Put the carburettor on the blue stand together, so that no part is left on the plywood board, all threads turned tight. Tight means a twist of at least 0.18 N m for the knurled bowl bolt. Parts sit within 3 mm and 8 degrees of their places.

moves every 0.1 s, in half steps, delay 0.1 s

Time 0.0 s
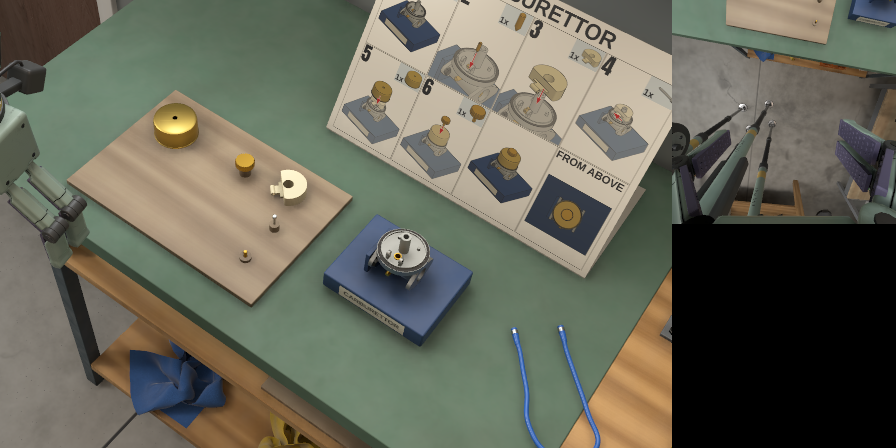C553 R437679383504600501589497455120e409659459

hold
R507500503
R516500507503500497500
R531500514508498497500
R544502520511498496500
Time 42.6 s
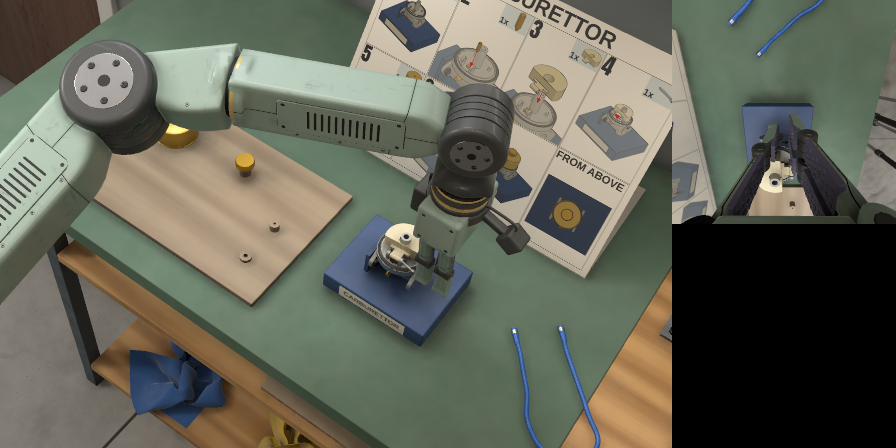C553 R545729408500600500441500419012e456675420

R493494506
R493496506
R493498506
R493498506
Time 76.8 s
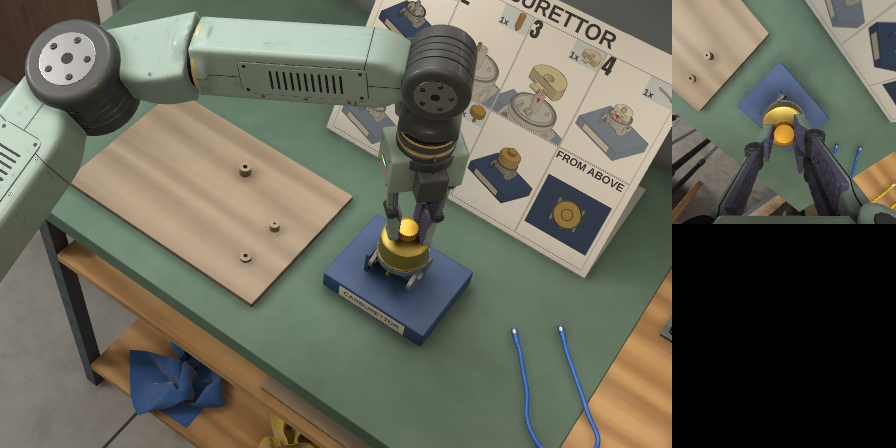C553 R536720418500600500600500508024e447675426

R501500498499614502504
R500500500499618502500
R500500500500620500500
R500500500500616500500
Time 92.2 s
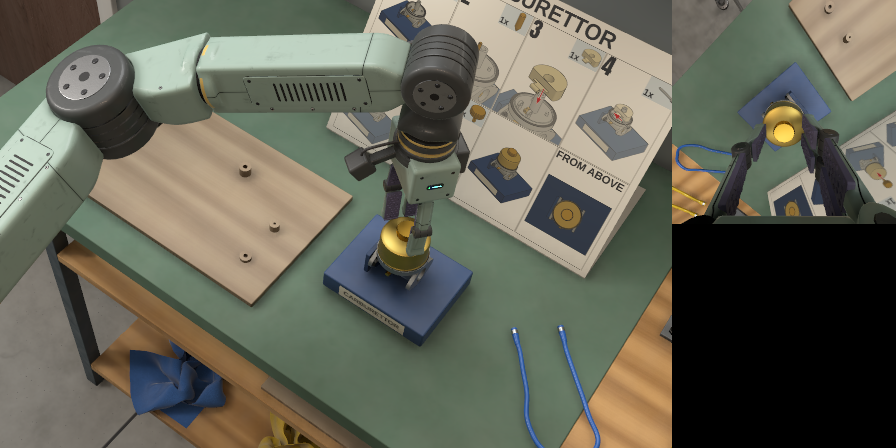C553 R536719418500600500474500597045e450685428

R493444497
R488432492
R482424487
R475432482
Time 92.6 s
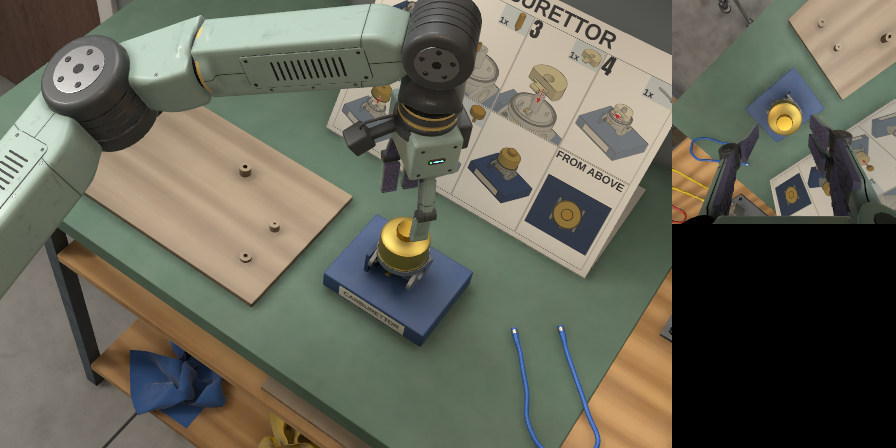C553 R534707417500600500474500597068e450679426

R472442483
R477458487
R483474490
R492490494
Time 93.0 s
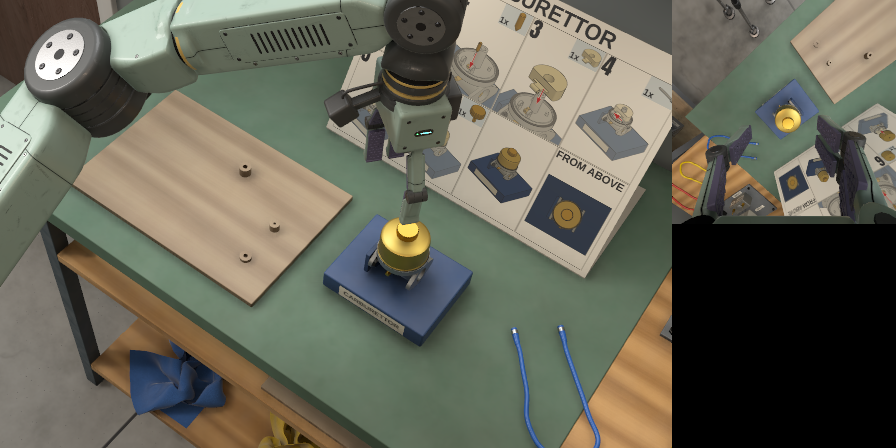C553 R529694414500600500474500597080e448672424

hold
hold
hold
hold
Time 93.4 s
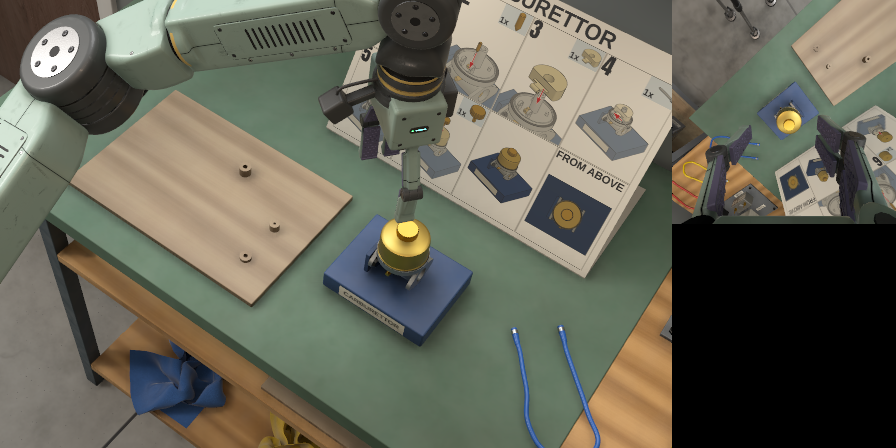C553 R528693413500600500474500597080e447672424

hold
hold
hold
hold
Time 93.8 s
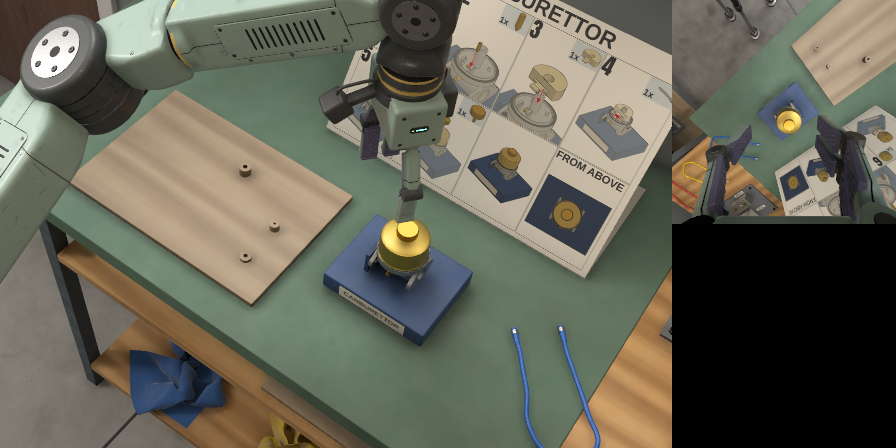C553 R528693413500600500474500597080e447672424

hold
hold
hold
hold
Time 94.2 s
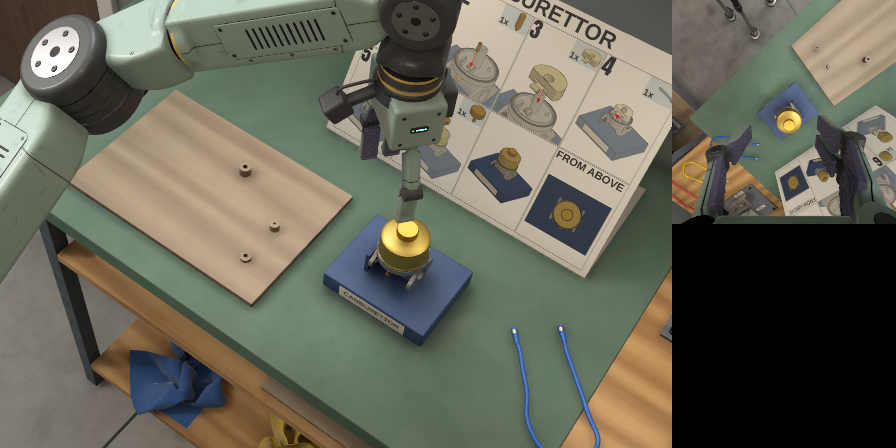C553 R528693413500600500474500597080e447672424

done
